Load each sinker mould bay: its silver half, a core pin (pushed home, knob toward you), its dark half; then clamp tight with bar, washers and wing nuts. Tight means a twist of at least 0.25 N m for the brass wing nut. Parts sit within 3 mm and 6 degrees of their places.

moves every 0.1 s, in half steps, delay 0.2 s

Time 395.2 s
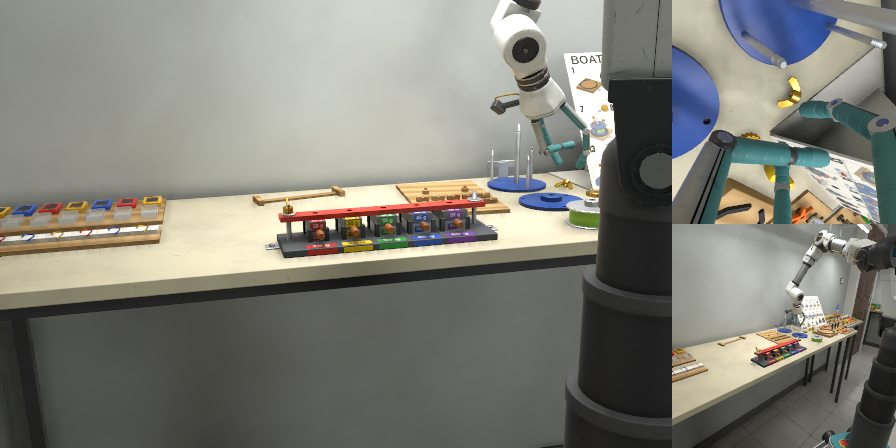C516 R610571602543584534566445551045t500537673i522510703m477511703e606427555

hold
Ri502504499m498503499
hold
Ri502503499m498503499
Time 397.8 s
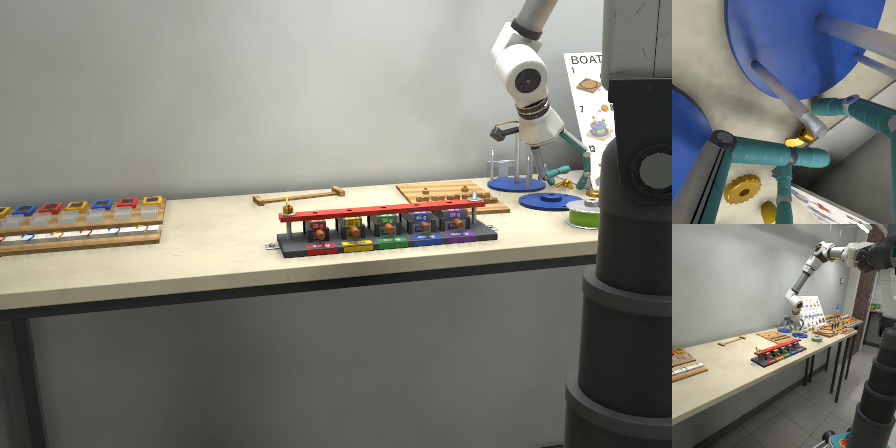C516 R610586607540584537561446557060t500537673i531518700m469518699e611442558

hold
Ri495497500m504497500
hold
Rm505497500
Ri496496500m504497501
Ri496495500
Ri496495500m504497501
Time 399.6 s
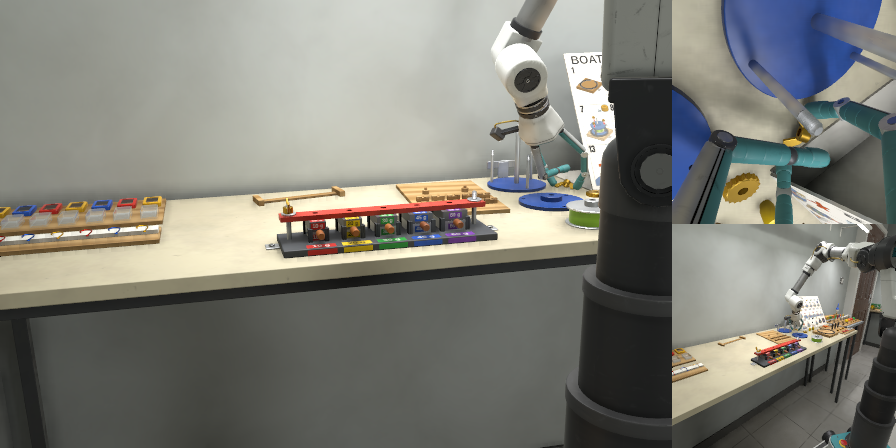C516 R610585608540584537561445557050t500537673i524513699m475514701e611442558

R499486496m505498499
R500480494i496499499m503499499
R502476493i497499499m502499499
R503470492
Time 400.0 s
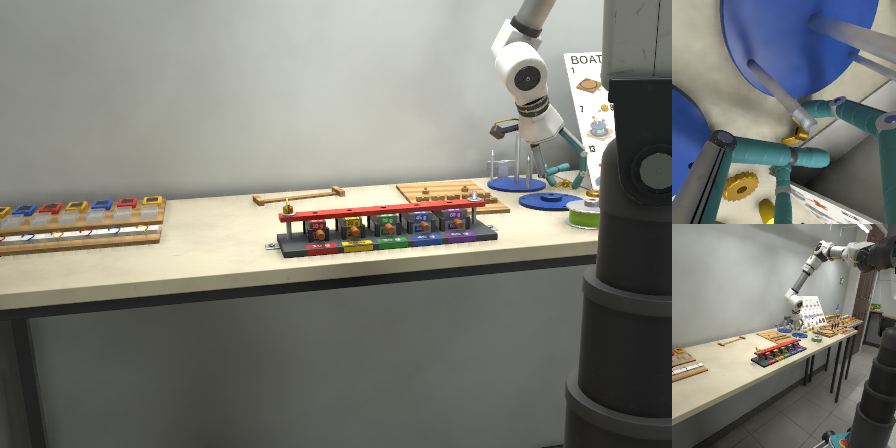C516 R610584608540584537561445557043t500537673i521508699m478512700e610440558

R504466486
R504466480
hold
R502484487
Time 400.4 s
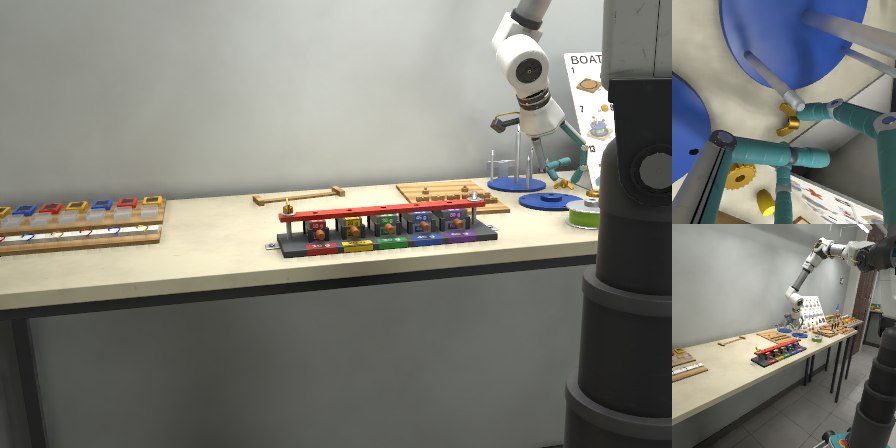C516 R610580607540584537561445557042t500537673i520508698m479511699e608435557

hold
hold
hold
Ri499503502m501500501
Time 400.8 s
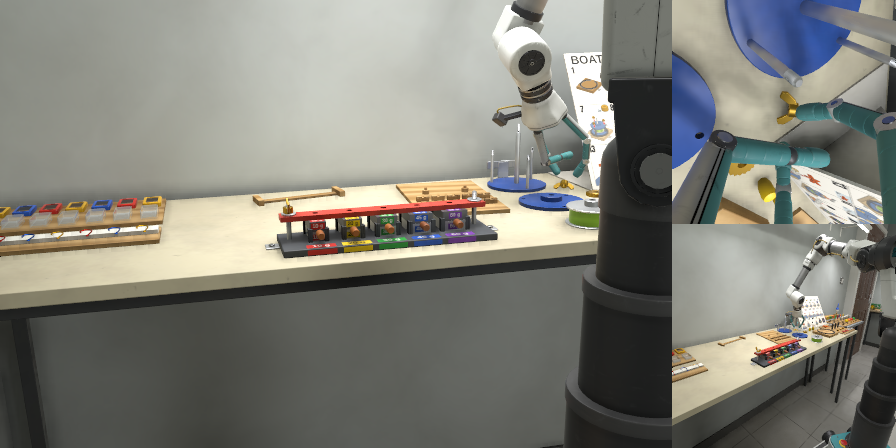C516 R611578605540584537561446557042t500537673i520508698m479511699e608433557

Rm501500501
Ri500502501m501500500
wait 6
R501502520509500492500
R503506537515500484500
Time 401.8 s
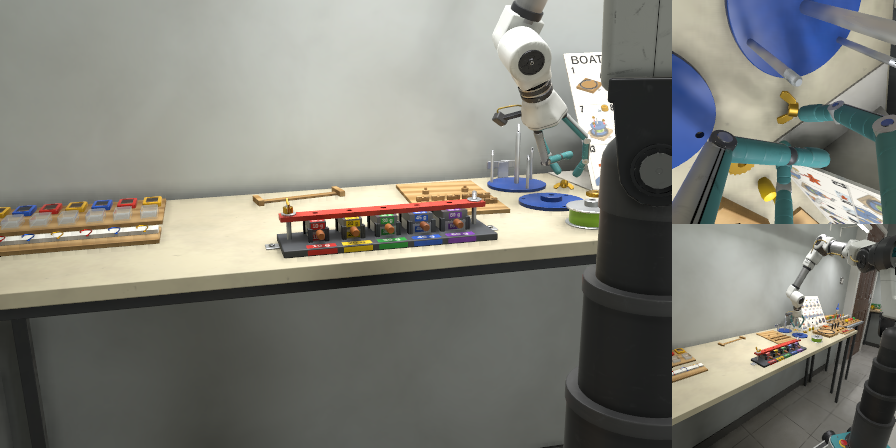C516 R611578605540584537561446557042t500537673i519511700m481511700e608433557

R507512544515500484500
R510516536
R508520522
R505524509
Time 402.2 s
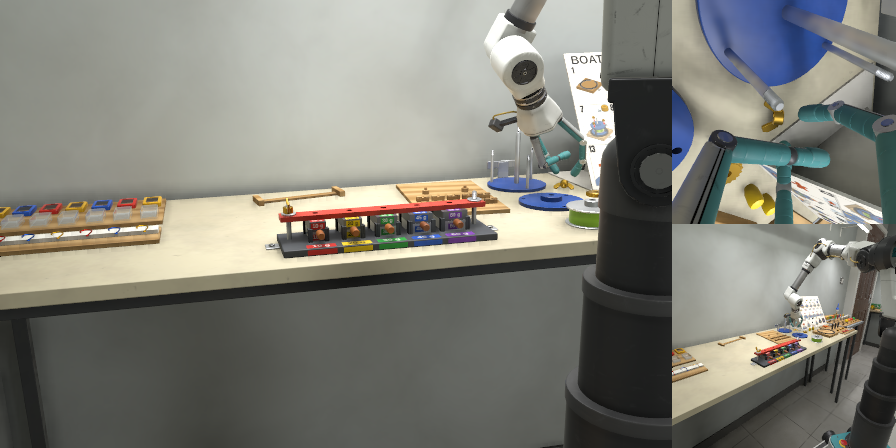C516 R612580612546578542557438553042t500537673i519511700m481511700e609440558

R503526500
R502522499
R500516497
R500510497
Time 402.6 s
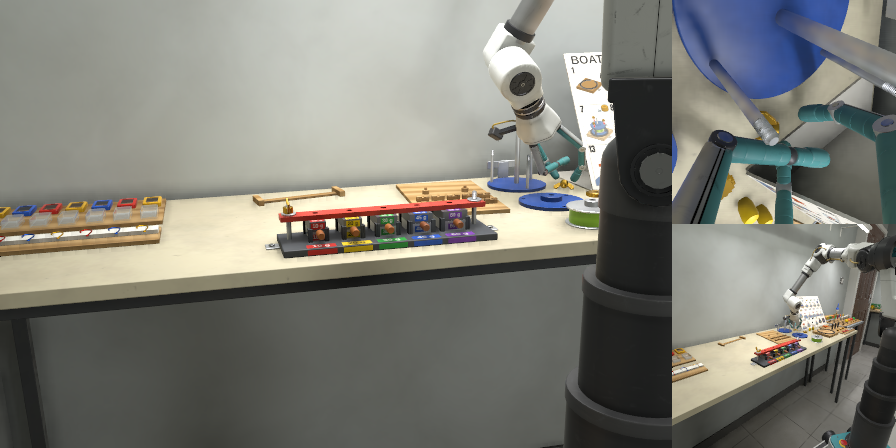C516 R612583613546578543557437553042t500537673i519511700m481511700e611446559

R499504493
R498500486
R497498481
R496496477
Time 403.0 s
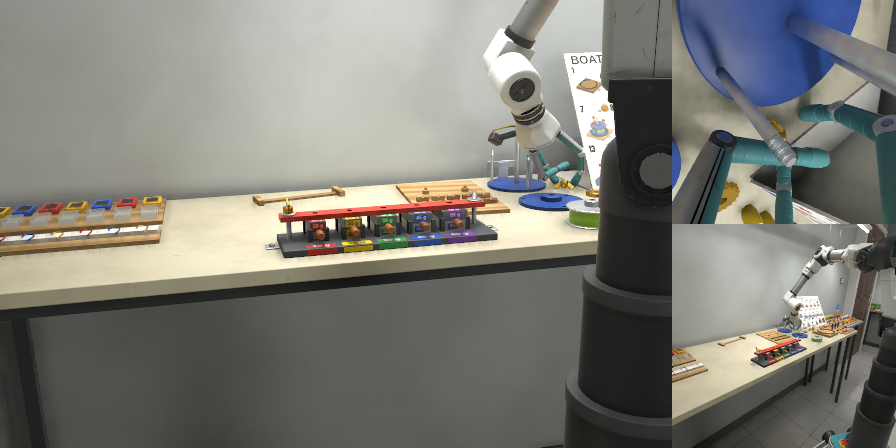C516 R612585612546578543557437553042t500537673i519511700m481511700e612447559

R493496474497496503500
R494496471495490504500
R494496468494488508500e486470499
R497494466494486508500e483468499
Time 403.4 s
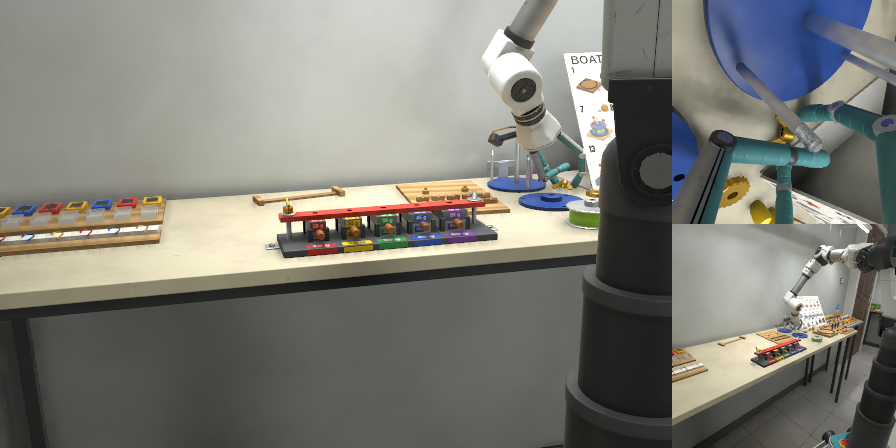C516 R611585609545579543556438555042t500537673i519511700m480511700e611446559

R496494464492486509500
R497494463491484508500
R496494464491486508500
R498494467490486506500
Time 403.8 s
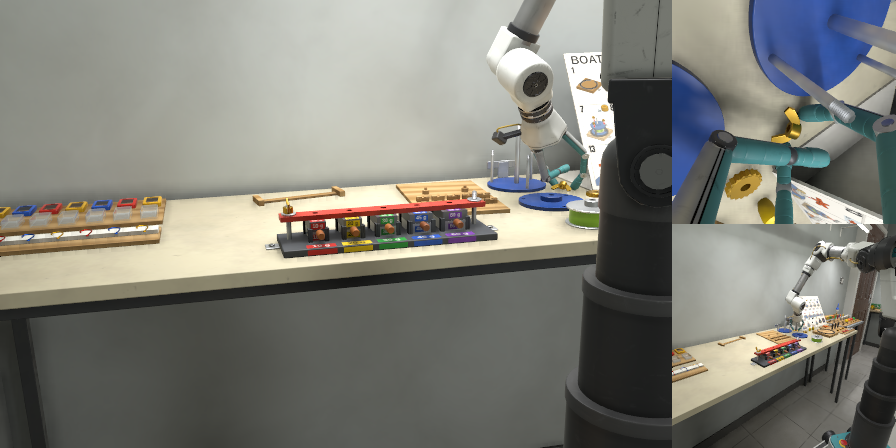C516 R610585604538582543555443561042t500537673i519511700m480511700e609440559

R500494479
R504490489
R503482497498498501500
R504470499
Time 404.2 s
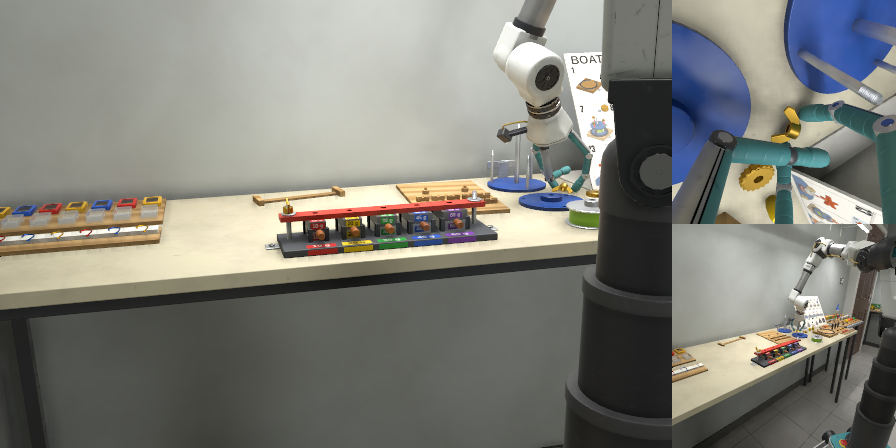C516 R609584601533585542552447567042t500537673i519511700m480511700e607436558

R500458497
R495448491
R494444487
R494446484
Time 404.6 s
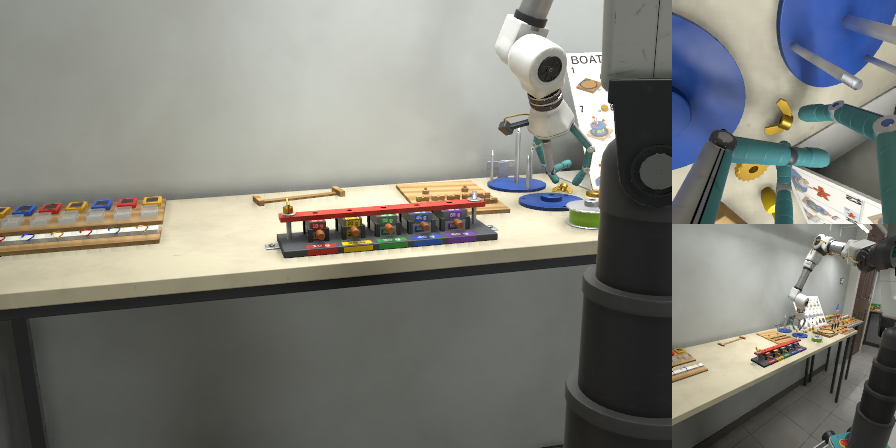C516 R609580601533585542552447567042t500537673i519511700m480511700e605431557

R494460487
hold
hold
hold
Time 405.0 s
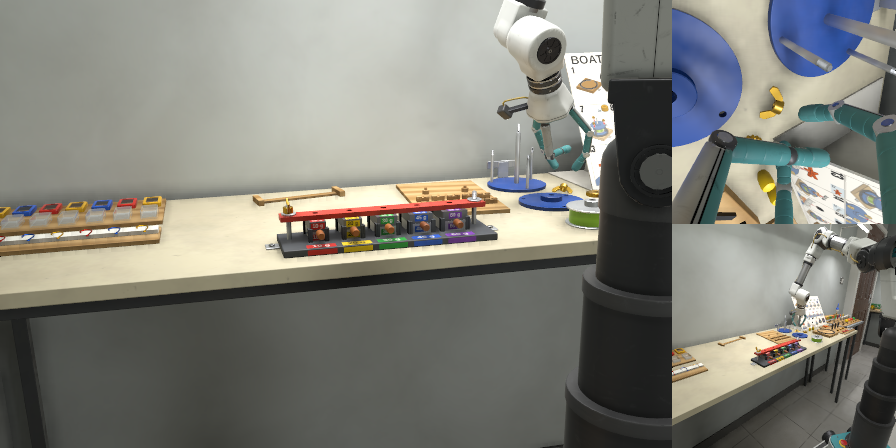C516 R608573599533585542552447567042t500537673i519511700m480511700e603424555

R502496496
hold
Rt500494505i496498500m504498500
hold
Rt500493505
Rt500493505
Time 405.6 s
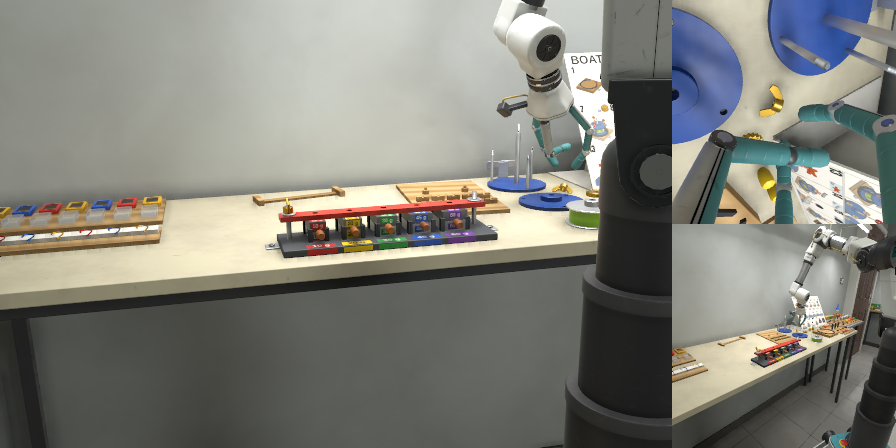C516 R608573599533585542552447567037t500534676i517510700m482510700e603424555

Rt500493505
Rt500493505
Rt500493505
Rt500493504
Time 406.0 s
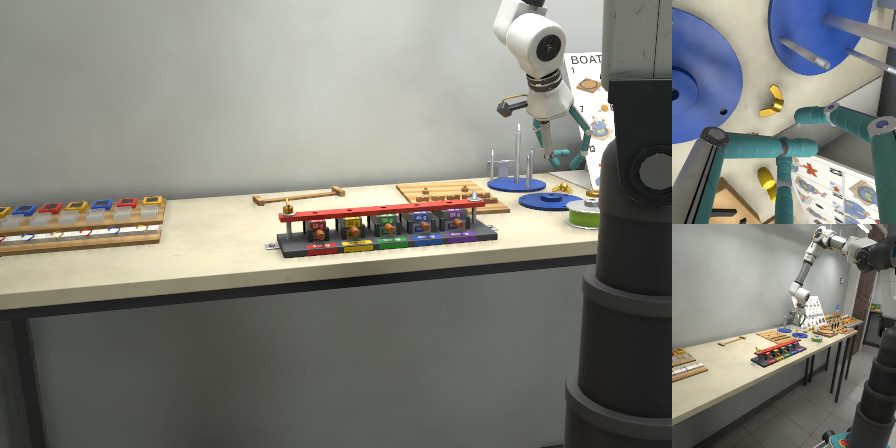C516 R608573599533585542552447567028t500525683i516509699m484509700e603424555

Rt500493504
Rt500493504
Rt500492504
Rt500492504
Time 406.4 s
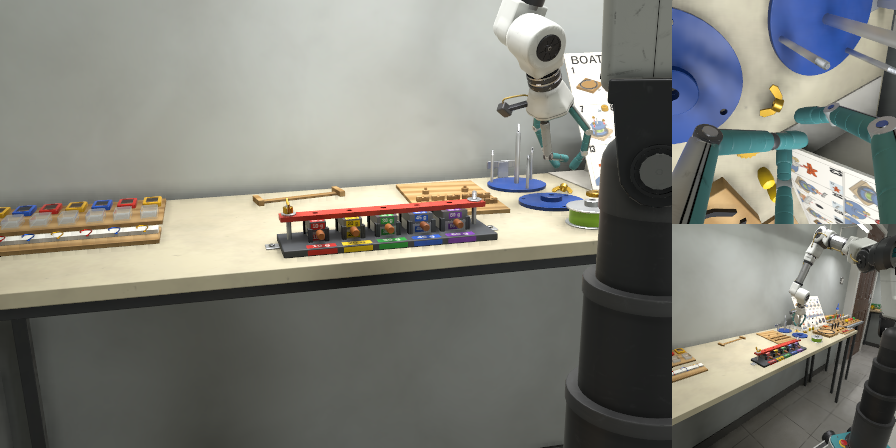C516 R608573599533585542552447567022t500515688i516509699m484509700e603424555

Rt500492504
Rt500492504
Rt500492503
R502500499498498501500t500481505i498499500m502499500
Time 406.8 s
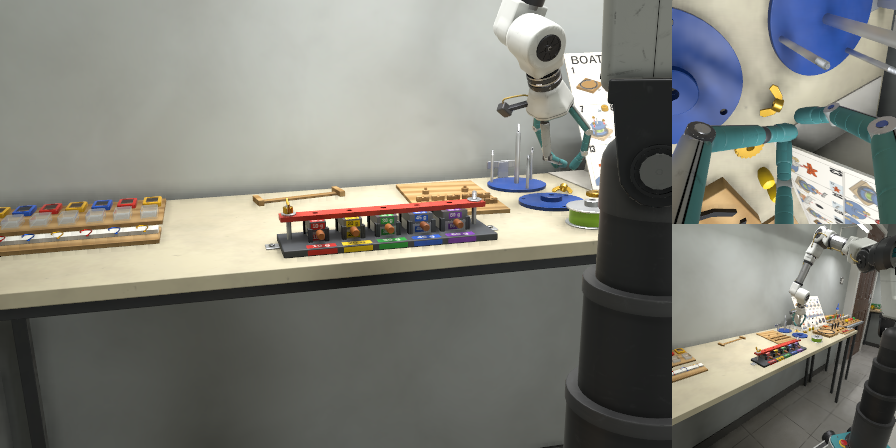C516 R608573599533585542552447567014t500505694i516509699m484509700e603424555

R507506505488494508500
R513514512476488515500
R514518520470484520500
R515516527471482522500
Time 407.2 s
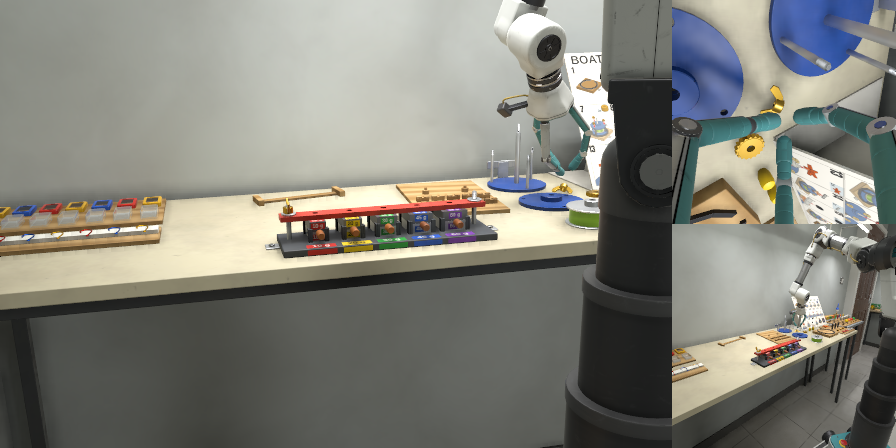C516 R608574599531587539552450569019t500485699i514508699m486508699e602423555

R509512529479484521500
hold
hold
R499502498498496504500
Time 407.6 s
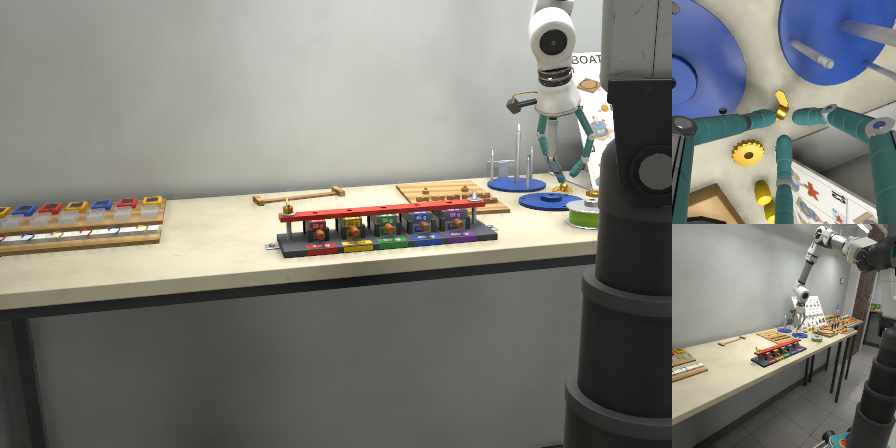C516 R610577602519594528550466580019t500484700i514508699m486508699e609423553

hold
hold
hold
R505508496500498500500
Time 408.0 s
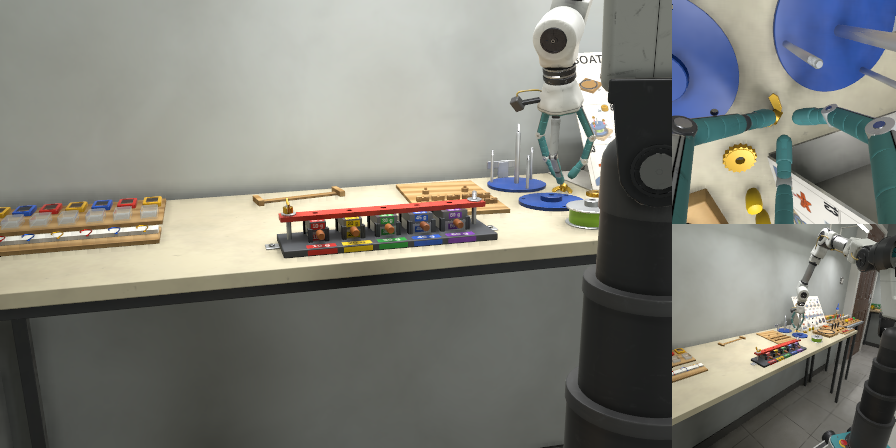C516 R610578603516595526549469581019t500484700i514508699m486508699e611424553

R506516495500496500500
R507524496
R506526495
R502518496
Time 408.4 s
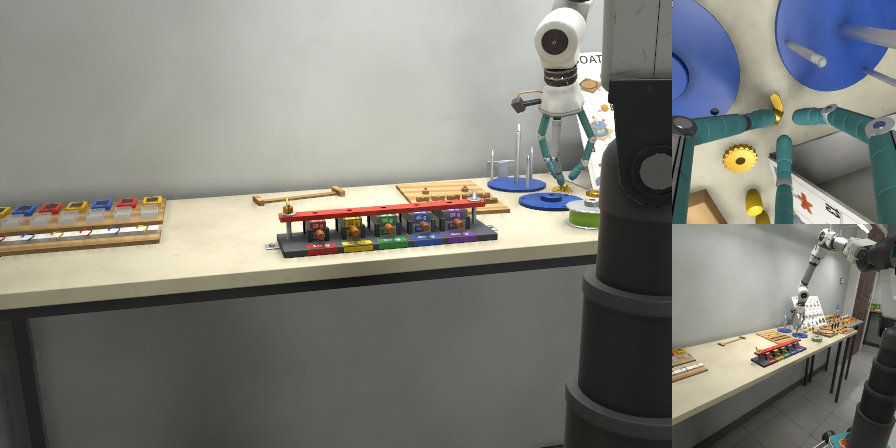C516 R610579603516595526548469582019t500484700i514508699m486508699e611426554

hold
R500502497
hold
hold
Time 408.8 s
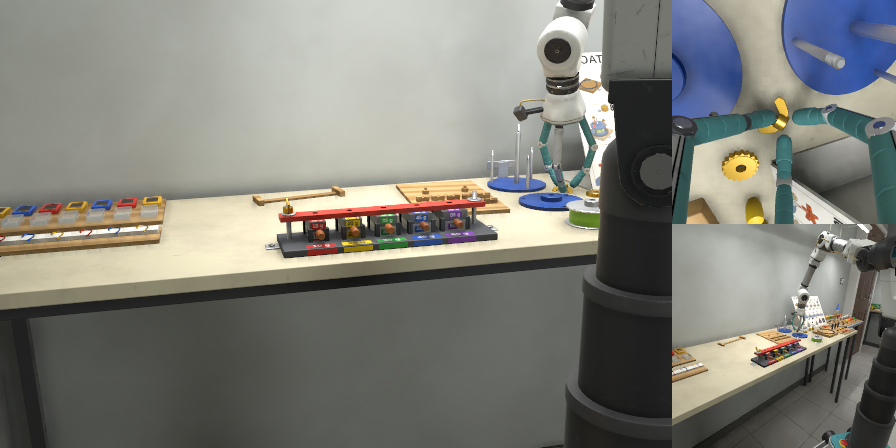C516 R611582603515595526548469582019t500485699i514508699m486508699e611428555

hold
hold
Rt500505500i496498500m504497500
hold
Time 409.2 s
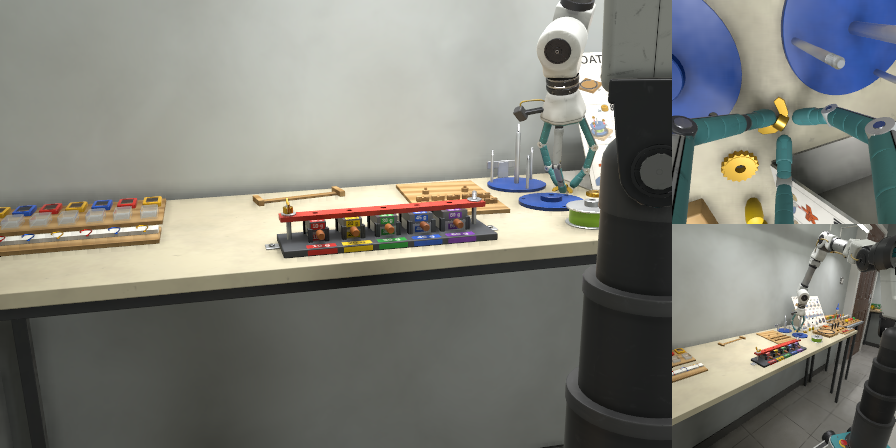C516 R611582603515595527548469582019t500485699i514508699m486508699e611428555

Rt500505500i496498500m504497500
Rt500501500i499500500m505497500
Rt500504498i495497498m505497498
Rt500506498i492495497m507496497
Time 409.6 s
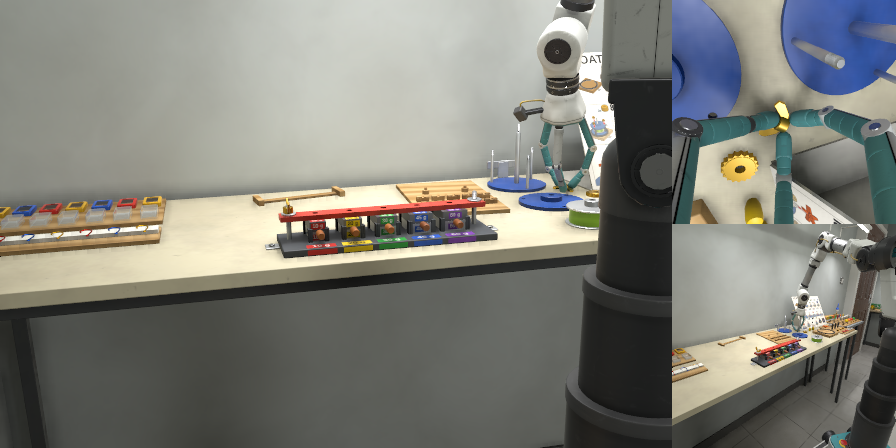C516 R611582603515595527548469582012t500489700i511507700m489506700e611428555

Rt500506498i493495497
Rt500505498i496496498m504497498
Rt500503499i499497499m500498499
hold
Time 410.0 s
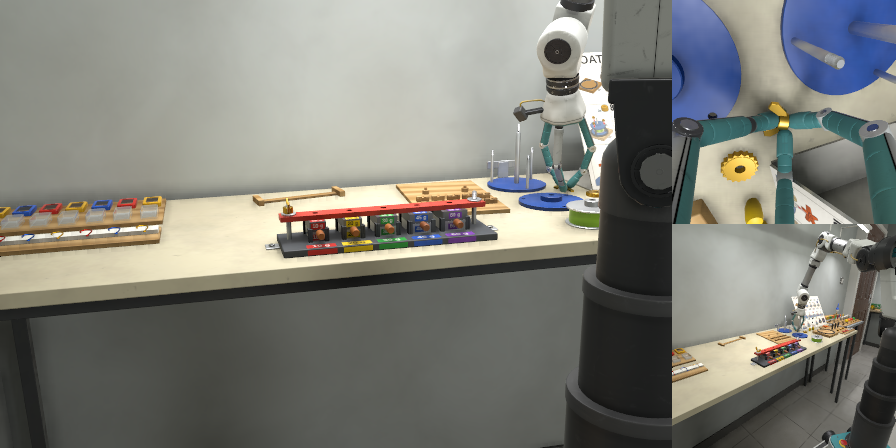C516 R611582603515595527548469582006t500490699i508505699m493505699e611428555

hold
Rt500504499
hold
R498498494
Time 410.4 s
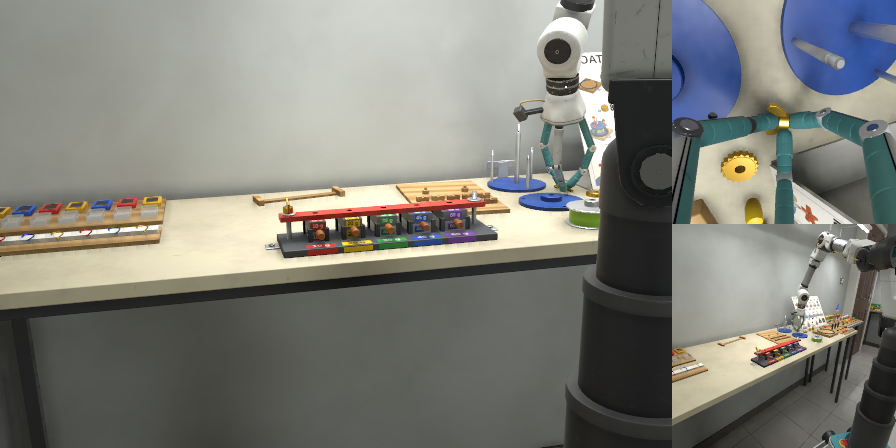C516 R611582603515595527548469582007t500490699i508505699m492505698e611428555

hold
hold
hold
Ri499496499m500497500
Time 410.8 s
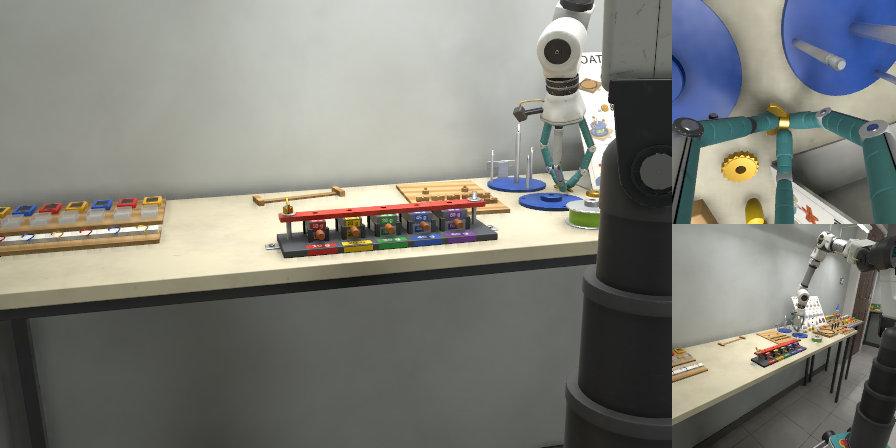C516 R611582603515595527548469582007t500490699i508505699m492505698e611428555

R499492496
R499488496
R499480493
R499476490
R499480490
